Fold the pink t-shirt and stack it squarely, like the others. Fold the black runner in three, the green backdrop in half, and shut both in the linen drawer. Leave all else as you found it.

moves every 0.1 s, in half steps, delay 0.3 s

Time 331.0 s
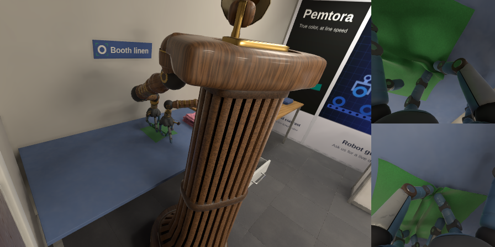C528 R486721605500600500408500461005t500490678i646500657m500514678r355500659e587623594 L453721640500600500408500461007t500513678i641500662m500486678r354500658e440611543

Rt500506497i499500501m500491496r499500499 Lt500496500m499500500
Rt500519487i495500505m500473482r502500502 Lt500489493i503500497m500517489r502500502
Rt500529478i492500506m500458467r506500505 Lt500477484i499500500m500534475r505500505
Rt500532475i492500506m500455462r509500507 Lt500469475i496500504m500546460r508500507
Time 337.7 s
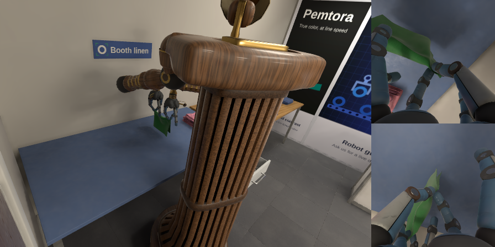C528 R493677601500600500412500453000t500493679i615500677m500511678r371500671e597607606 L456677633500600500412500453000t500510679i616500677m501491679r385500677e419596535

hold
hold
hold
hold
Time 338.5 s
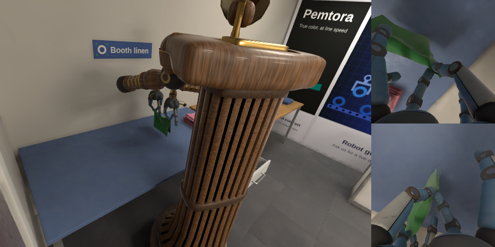C528 R493677601500600500412500453000t500493679i615500677m500511678r371500671e597607606 L456677633500600500412500453000t500510679i616500677m501491679r385500677e419596535

hold
hold
hold
hold
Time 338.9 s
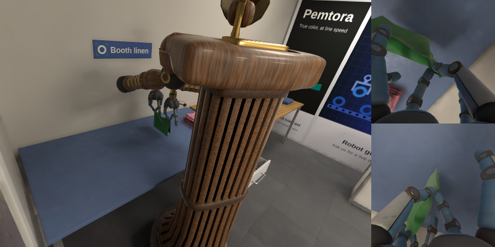C528 R493677601500600500412500453000t500493679i615500677m500511678r371500671e597607606 L456677633500600500412500453000t500510679i616500677m501491679r385500677e419596535

hold
hold
hold
hold
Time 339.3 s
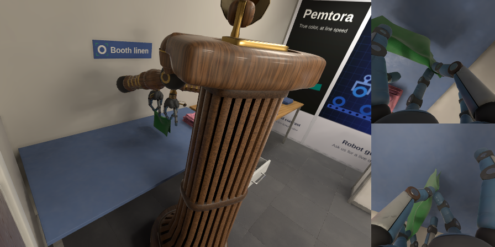C528 R493677601500600500412500453000t500493679i615500677m500511678r371500671e597607606 L456677633500600500412500453000t500510679i616500677m501491679r385500677e419596535

hold
hold
hold
hold
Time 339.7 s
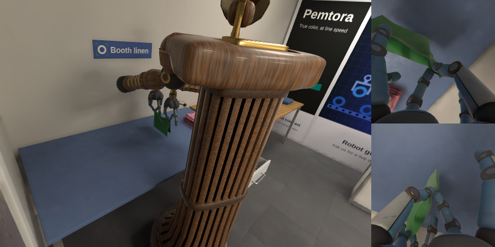C528 R493677601500600500412500453000t500493679i615500677m500511678r371500671e597607606 L456677633500600500412500453000t500510679i616500677m501491679r385500677e419596535

hold
hold
hold
hold
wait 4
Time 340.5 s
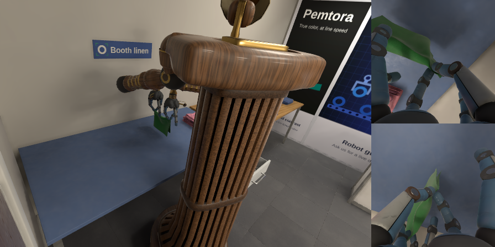C528 R493677601500600500412500453000t500493679i615500677m500511678r371500671e597607606 L456677633500600500412500453000t500510679i616500677m501491679r385500677e419596535

hold
hold
hold
hold
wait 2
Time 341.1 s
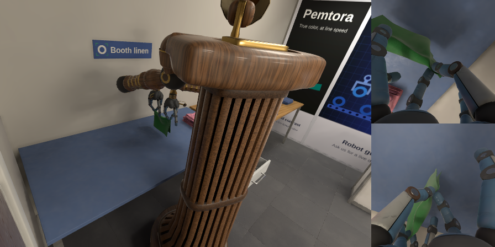C528 R493677601500600500412500453000t500493679i615500677m500511678r371500671e597607606 L456677633500600500412500453000t500510679i616500677m501491679r385500677e419596535

hold
hold
hold
hold
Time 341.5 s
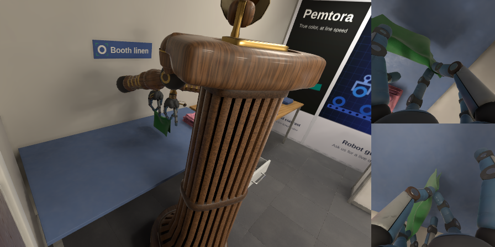C528 R493677601500600500412500453000t500493679i615500677m500511678r371500671e597607606 L456677633500600500412500453000t500510679i616500677m501491679r385500677e419596535

hold
hold
hold
hold
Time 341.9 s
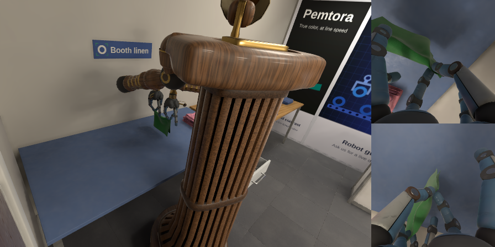C528 R493677601500600500412500453000t500493679i615500677m500511678r371500671e597607606 L456677633500600500412500453000t500510679i616500677m501491679r385500677e419596535

hold
hold
hold
hold
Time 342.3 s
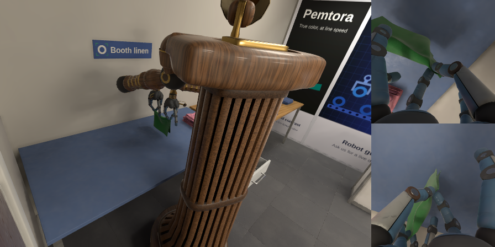C528 R493677601500600500412500453000t500493679i615500677m500511678r371500671e597607606 L456677633500600500412500453000t500510679i616500677m501491679r385500677e419596535

hold
hold
hold
hold
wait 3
